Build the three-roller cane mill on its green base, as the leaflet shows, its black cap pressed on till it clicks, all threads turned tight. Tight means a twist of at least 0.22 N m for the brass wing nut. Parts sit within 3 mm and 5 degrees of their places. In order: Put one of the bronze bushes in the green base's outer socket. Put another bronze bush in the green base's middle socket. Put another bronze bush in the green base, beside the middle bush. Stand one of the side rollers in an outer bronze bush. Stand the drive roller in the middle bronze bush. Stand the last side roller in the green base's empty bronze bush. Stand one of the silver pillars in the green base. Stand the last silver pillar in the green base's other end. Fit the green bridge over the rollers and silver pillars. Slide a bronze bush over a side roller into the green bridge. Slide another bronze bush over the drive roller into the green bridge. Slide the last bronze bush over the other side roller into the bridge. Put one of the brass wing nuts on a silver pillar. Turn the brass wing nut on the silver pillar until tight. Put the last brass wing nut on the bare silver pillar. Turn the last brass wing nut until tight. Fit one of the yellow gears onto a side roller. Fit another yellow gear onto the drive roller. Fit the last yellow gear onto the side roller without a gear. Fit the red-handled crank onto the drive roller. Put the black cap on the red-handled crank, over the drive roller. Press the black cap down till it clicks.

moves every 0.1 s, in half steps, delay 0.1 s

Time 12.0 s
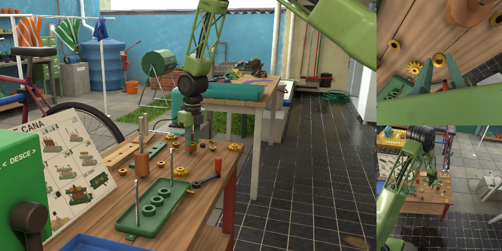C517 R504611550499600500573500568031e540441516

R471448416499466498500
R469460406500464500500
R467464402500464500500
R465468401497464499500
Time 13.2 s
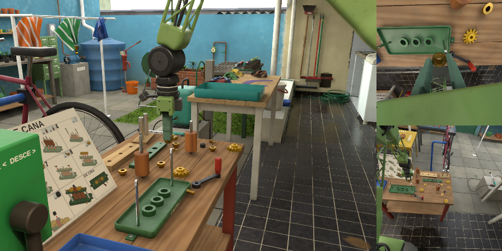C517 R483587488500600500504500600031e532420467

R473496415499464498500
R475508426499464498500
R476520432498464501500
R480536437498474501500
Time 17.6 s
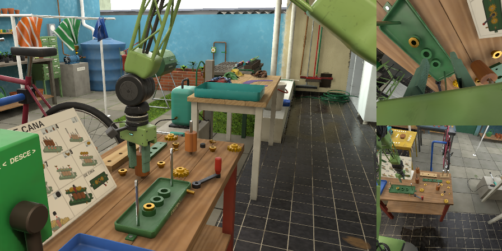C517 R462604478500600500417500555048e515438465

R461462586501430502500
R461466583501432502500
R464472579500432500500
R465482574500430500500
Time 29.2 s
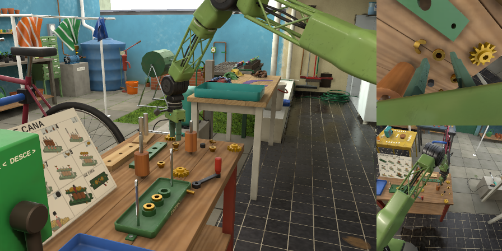C517 R487625597500600500450500587048e538474542

hold
R500514500
R502528499
R503532501500498500500
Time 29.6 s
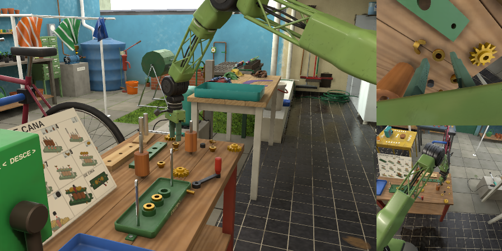C517 R487627597500600500450500587048e537476542

R503526501
R502516499
hold
hold
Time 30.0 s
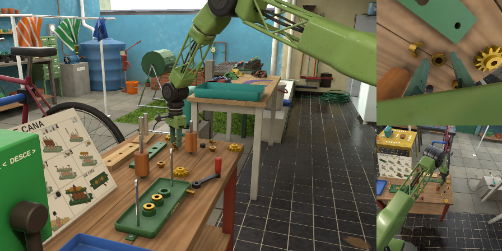C517 R487632597500600500449500586048e537479543

R500500500500500500460
R498500501500500500460
R500500500500500500460
R500500500500500500466
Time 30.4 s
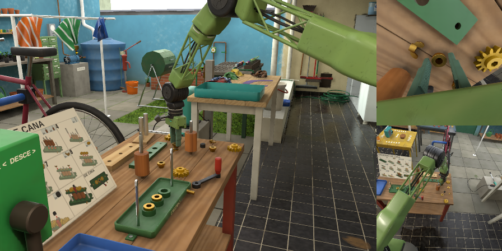C517 R487632597500600500449500586031e537479543

R500500500
hold
hold
R500484500
R501464497
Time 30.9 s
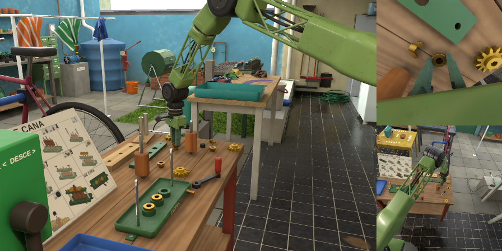C517 R487631597500600500449500586031e537478543

R499442484
R497430466500498500500
R496434440500494500500
R498446420499492498500
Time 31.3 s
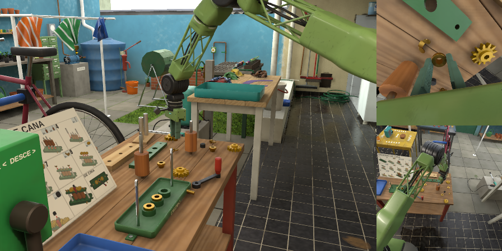C517 R486619592500600501448499586031e538465536

R498458406499492498500
R496460400500492500500
R495460398500492500500
R493462399497492499500
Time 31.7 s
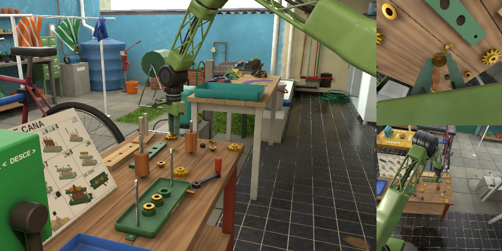C517 R486609571500600501443499582031e537451523

R496464400497490499500
R496462400500490500500
R495462398500492500500
R495462398499492498500
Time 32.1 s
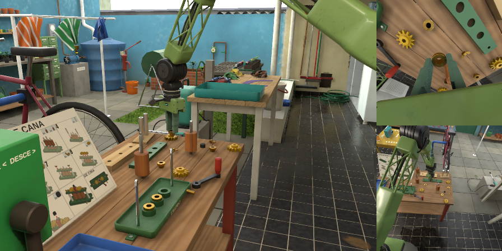C517 R485601549500600501438499578031e535440508

R496462400499492498500
R496462400499492498500
R496462400497492499500
R494464401498490501500
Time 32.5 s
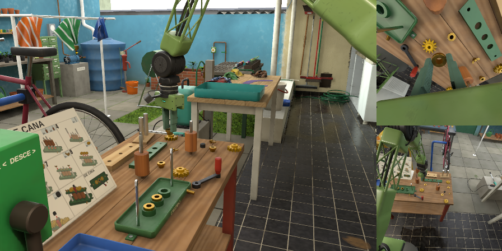C517 R484593527500600500433500574031e535430493

R495468398500490500500
R495476395500490500500
R495490395500488500500
R495506398499488498500
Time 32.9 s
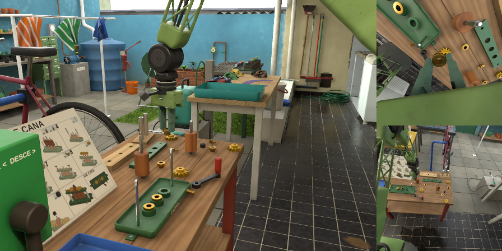C517 R483587505500600501428499569031e534423478

R493534406499490498500
R496558421498494501500
R497580442
R498594461
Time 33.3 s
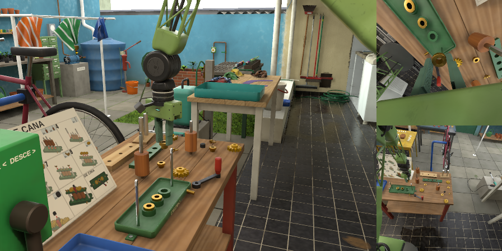C517 R482596486500600500424500564031e524428470

R499596477
R499586488500500500500
R499560496
R499538498
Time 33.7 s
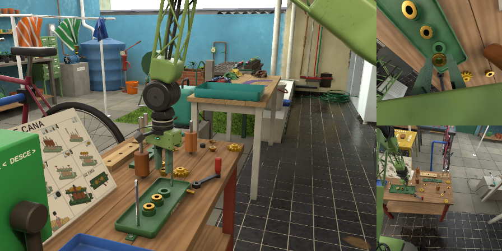C517 R482615482500600500423500564031e513442471

R503516501
hold
hold
hold
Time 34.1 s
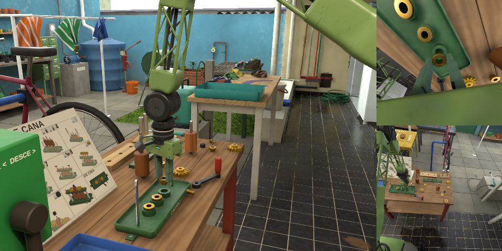C517 R482619482500600500423500564031e512444471

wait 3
R500514500
R500528500
R498532501
R500526500
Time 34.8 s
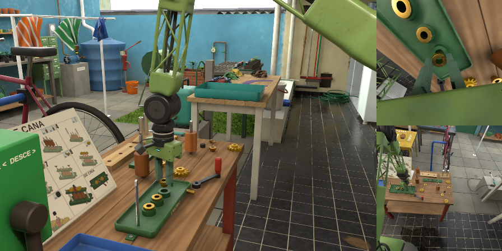C517 R482623482500600500423500564031e509448472

R500522500
R500522500
R500514500
hold
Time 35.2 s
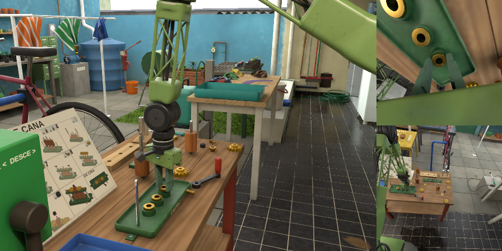C517 R482628482500600500423500564031e507452473

hold
R500500500500500500510
R500498500500500500508
hold
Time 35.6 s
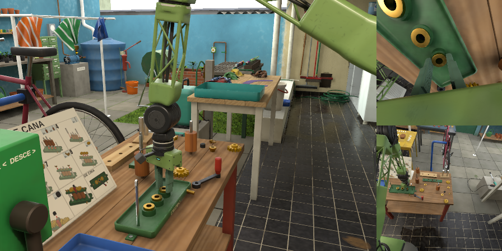C517 R482628482500600500423500564038e507452473

hold
R500492500
R498478501
R490466507500498500500
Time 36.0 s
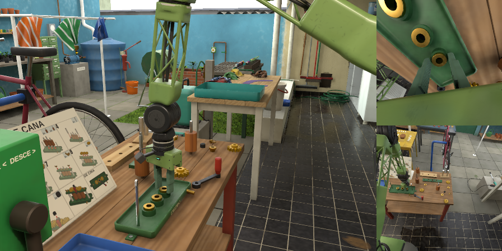C517 R482626482500600500423500564039e508450473

R475462517500494500500
R456464531500490500491
R434462546500486500500
R420462553500482500500
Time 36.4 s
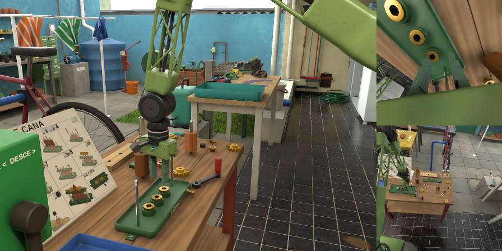C517 R475618487500600500420500560035e512446474

R417462555500482500500
R417462555500482500500
R417462555500482500500
R417462555500482500500
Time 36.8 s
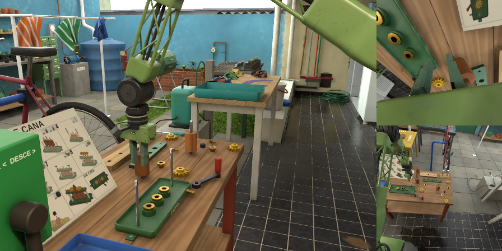C517 R457610498500600500413500548030e512447478

R417460555501482502500
R417462555501482502500
R418462554501482502500
R417462555500482500500
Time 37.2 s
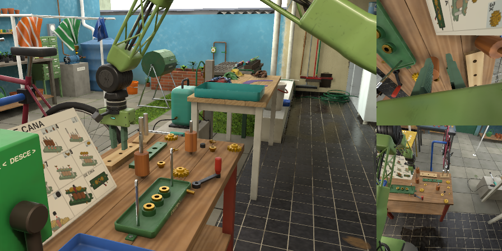C517 R439601510500600500407500536030e510453481

R417460555500482500500
R418466554501482502500
R423466554501484502500
R436474545501486502500
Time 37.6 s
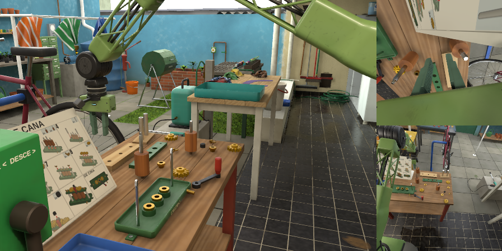C517 R421593522501600500403501523030e506462486

R450492533501488502500
R469510518500492500500
R482522509
R495522503
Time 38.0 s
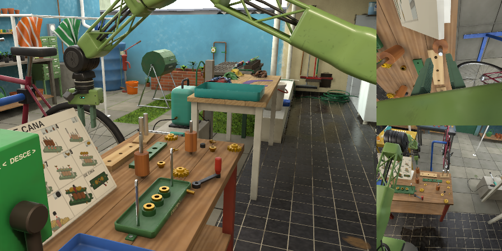C517 R412592528501600500401501516030e502471488

R498510501
hold
hold
hold
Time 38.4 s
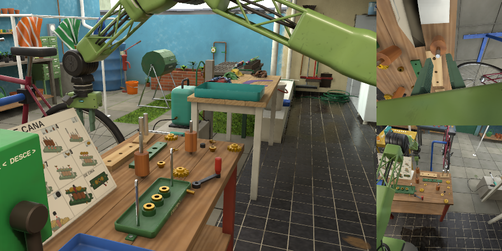C517 R411594529501600500401501516030e502472489

R503510501
R504524499500502500500
R504538499500504500500
R502546499
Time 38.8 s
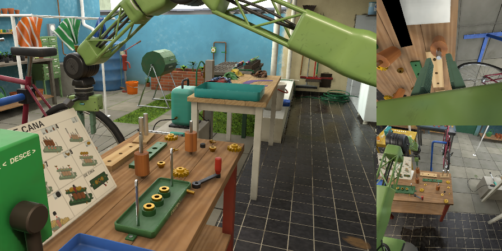C517 R412598528500600500402500517030e501473489

R500540500
R500526500
R500508500
hold
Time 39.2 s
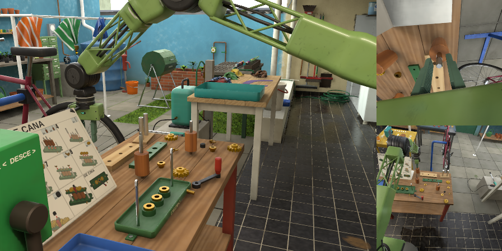C517 R412604528500600500402500518030e500477490

R500502500500500500470
hold
hold
hold
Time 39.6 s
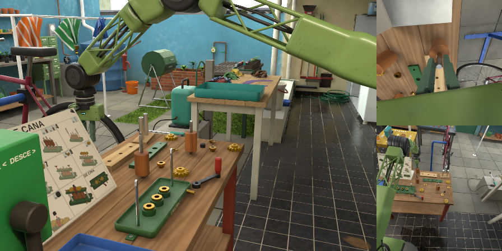C517 R412605528500600500402500518011e500477490

hold
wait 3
R500482500
R500464500
R500434500
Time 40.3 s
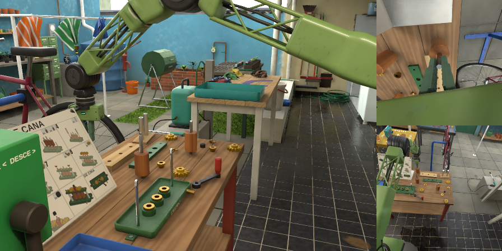C517 R412603528501600500402501518011e500475489

R502412499
R506398494
R509392489
R516394480
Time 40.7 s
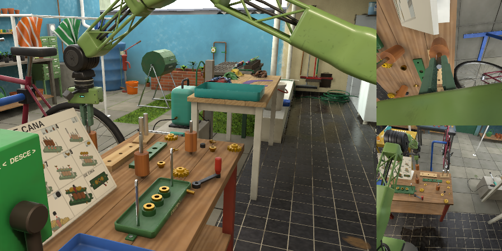C517 R413584528500600500402500518011e506462486

R525398469500502500500
R535408455500512500500
R546422443500524500500
R556442432500544500500
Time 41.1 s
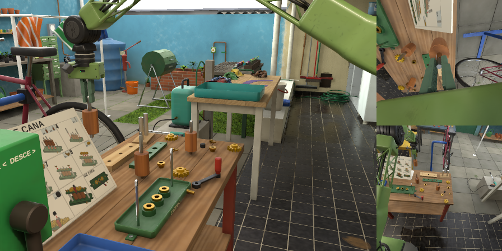C517 R419563520500600500403500524011e515444479

R562458423500560500500
R566476418500564500500
R567492417499562498500
R569506416499556498500
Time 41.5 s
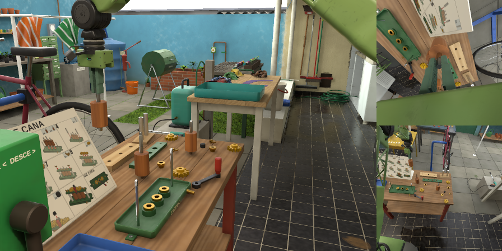C517 R433556503499600501422499562011e524428469

R568514414499552498500
R569516416500550500500
R567518417500550500500
R567518417499548498500
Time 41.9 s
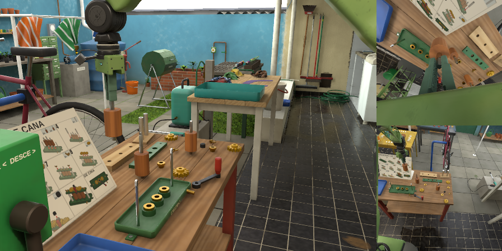C517 R447560485499600501452499587011e531418459

R566520415499548498500
R564528419500552500500
R562540423500552500500
R555558435499544498500
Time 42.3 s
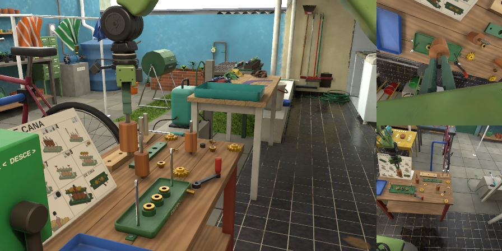C517 R462566467499600501488499599011e534414449

R544576447499532498500
R527584465499516498500
R516580480
R507560493
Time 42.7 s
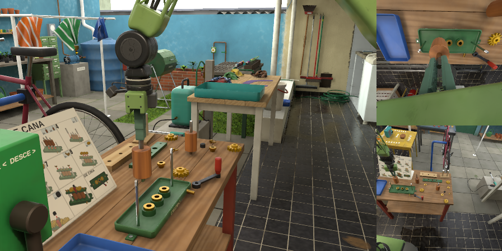C517 R470582457500600500507500600011e526421447

R503538498
R502514499
hold
R500498500
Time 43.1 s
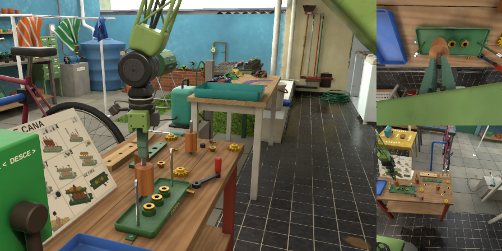C517 R471590456500600500507500600011e523424447

hold
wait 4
R506508498499502503500
R512520497
R512524497
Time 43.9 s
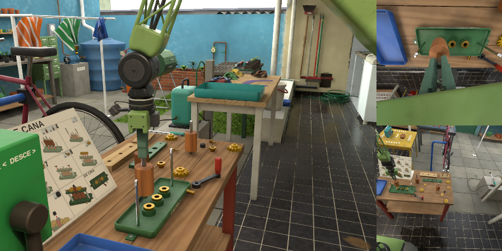C517 R471591456499600500508500600011e522425447

R509522496
R506520498
R502520499498500501500
R500522500
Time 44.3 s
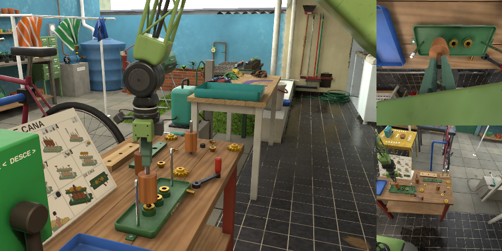C517 R473597456499600500508500600011e519428448

R500520500
R500510500
hold
hold
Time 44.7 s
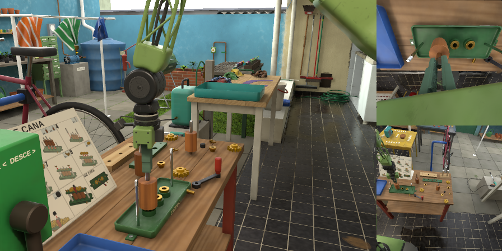C517 R473600456499600499508501600011e517430448

R500500500500500500510
R500500500501500502507
hold
hold
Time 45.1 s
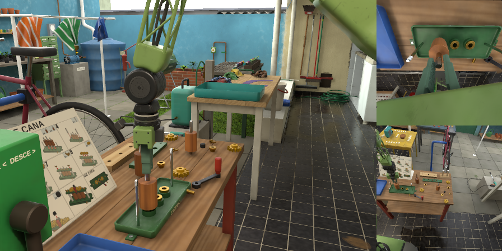C517 R473600456498600500508501600019e517430448

R500492500
R500478500
R499456503
R500434507
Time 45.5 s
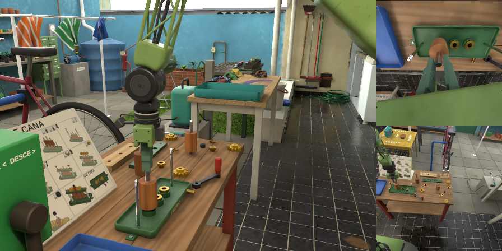C517 R473597456498600500508500600018e520426448

R497426521499504498500
R492436539499508498500
R486458562500514500511
R482476581502520499500
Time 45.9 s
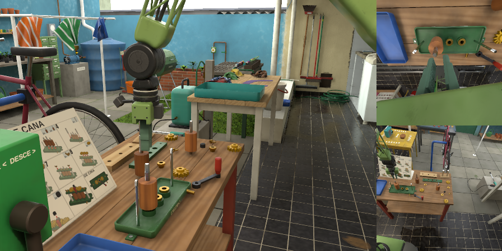C517 R472583462499600499512501599018e529419452

R479486595502522499500
R477492599500522500500
R480494600500522500500
R480494600499522498500
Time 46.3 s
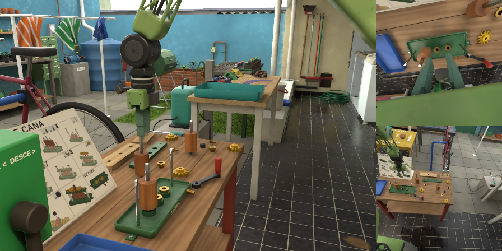C517 R467580482499600500528501596029e530421464

R478494601500522500500
R478492601502522499500
R481496594502520499500
R481504587500520500500
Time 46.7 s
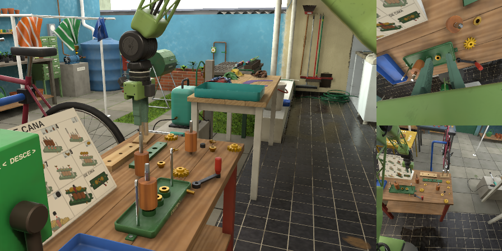C517 R463578504500600500543500590029e530426477

R484516570500518500500
R490534550
R493542526503504501500
R498536511
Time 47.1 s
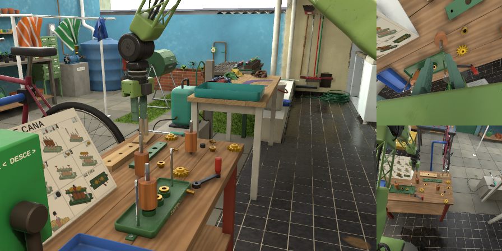C517 R460583518500600499552500585029e527433485

R499522503
R500510500500500500500
hold
hold
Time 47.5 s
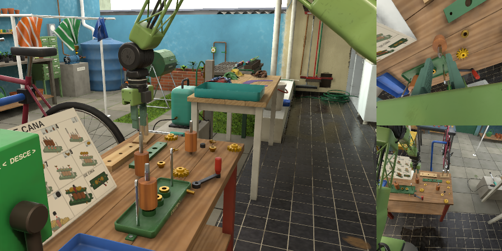C517 R459587518500600500553500585029e525435485

hold
hold
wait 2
R503516501
R504536499
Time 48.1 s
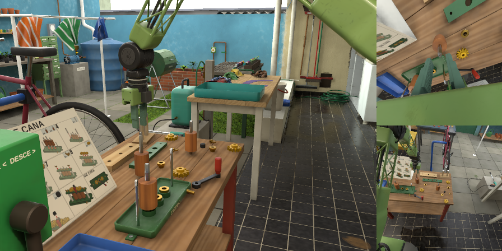C517 R459587518500600500553500585029e525435486

R503556501500502500500
R503564501
R500556500
R500540500
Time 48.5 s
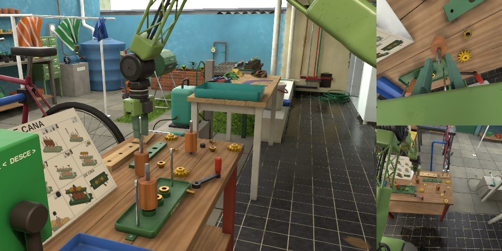C517 R460599518500600500554500584029e520443488

R500518500
hold
hold
R500500500500500500470
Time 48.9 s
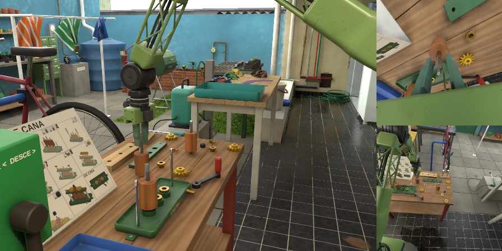C517 R460603518500600500554500584029e519445489

hold
hold
hold
hold
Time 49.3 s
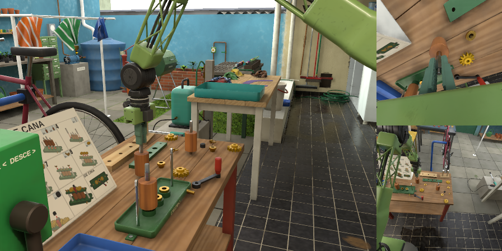C517 R460603518500600500554500584011e519445489

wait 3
R500484500
R500466500
R501450494
R505442482500498500500
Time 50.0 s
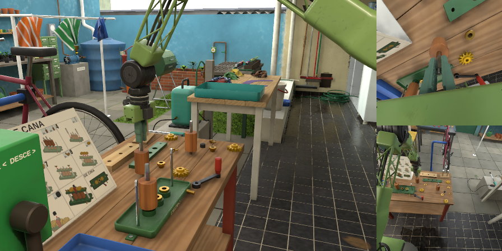C517 R460599518500600500554500584011e521441487

R513452458500494500500
R522466435500490500500
R528478415500488500500
R531480402500488500500
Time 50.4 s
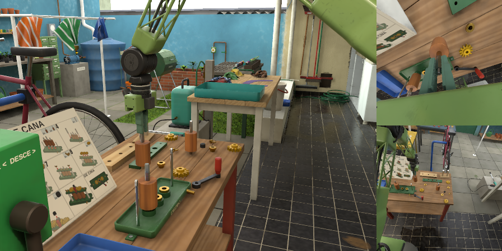C517 R464590508500600500549500587011e525431478

R534478399500486500500
R532478400499486498500
R533480401499486498500
R529482406500488500500
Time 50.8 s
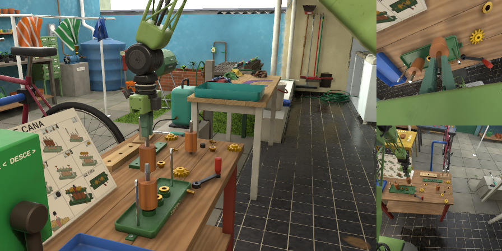C517 R471586486500600500540500592011e528423464

R524492424500490500500
R518502447499492498500
R510516472
R504520488
